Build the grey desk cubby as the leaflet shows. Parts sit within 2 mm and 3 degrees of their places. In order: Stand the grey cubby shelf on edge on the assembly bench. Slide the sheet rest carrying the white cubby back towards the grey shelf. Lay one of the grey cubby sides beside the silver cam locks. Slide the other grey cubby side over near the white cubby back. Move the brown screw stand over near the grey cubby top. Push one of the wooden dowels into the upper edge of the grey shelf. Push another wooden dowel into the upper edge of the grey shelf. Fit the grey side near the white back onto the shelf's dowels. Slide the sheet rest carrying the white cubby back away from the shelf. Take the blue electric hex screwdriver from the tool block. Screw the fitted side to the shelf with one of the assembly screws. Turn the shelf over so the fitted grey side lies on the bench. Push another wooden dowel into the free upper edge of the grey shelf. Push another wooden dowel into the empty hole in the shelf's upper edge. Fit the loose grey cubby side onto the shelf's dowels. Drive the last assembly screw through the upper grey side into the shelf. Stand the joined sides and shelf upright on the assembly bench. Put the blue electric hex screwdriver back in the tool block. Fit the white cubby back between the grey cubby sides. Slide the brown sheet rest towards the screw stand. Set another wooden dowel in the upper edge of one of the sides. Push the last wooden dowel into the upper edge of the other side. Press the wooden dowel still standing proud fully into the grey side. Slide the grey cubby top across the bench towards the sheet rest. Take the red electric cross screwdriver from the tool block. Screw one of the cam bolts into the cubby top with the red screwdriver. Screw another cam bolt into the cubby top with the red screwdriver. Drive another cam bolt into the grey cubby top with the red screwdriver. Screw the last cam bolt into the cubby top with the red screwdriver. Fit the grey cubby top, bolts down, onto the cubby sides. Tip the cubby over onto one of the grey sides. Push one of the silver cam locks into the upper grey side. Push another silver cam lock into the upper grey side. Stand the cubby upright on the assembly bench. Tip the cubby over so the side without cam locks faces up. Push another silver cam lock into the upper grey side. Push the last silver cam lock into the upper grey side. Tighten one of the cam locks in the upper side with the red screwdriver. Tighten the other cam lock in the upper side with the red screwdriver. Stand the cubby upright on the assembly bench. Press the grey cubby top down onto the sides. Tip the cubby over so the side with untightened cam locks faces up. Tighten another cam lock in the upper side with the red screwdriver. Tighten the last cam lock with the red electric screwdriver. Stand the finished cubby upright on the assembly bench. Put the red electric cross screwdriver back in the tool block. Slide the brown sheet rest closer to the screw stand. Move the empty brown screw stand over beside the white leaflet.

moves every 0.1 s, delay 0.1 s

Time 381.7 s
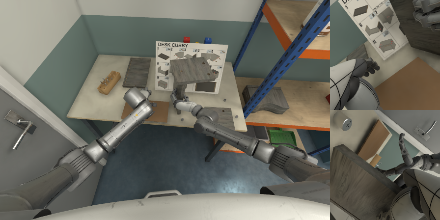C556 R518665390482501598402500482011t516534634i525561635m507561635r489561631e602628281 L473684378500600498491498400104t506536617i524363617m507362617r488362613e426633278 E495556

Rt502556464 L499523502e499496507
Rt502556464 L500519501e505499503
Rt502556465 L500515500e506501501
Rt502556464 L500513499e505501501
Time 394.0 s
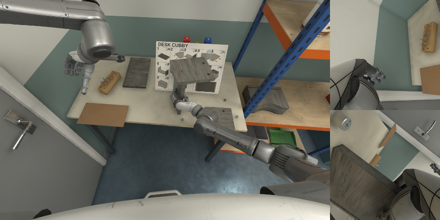C556 R518665390482500598402500482011t516534634i525561635m508561635r490561631e603628281 L419607353457584466562500421104t509510633i525388635m507387636r489387631e388525312 E495556

Rt503556465
Rt503556465
Rt503556465i493466480
Rt503556465
Rt503556465 L500500498
Rt503556465
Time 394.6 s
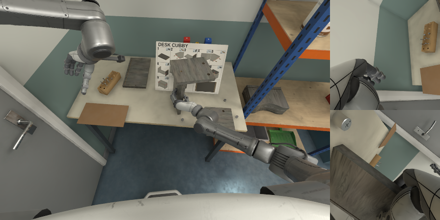C556 R518666390482500598402500482011t516534634i525561635m508561635r490561631e603627281 L419607352457584466562500421104t509510633i525388635m507387636r489387631e388526312 E495556

Rt503556465
Rt503556465
Rt503556465
Rt503556465
R499500498t503556465 B501500499
R498500497t503556465 B501500498
R497500497t504556465 B502501497
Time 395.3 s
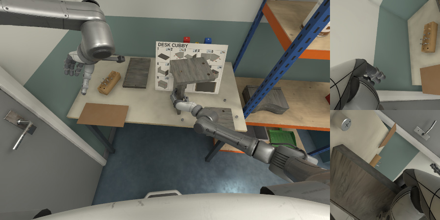C556 R518666389482501598402500482011t516534634i525561635m508561635r490561631e603628281 L419607352457584466562500421104t509510633i525388635m507387636r489387631e388526312 E495556

R497500496500499500500t504556465 B503501497
R497500495t504556464 B504501496
R496500495500499500500t504556464 L500499499 B504501494
R495500494500499500500t504556464 B505502493
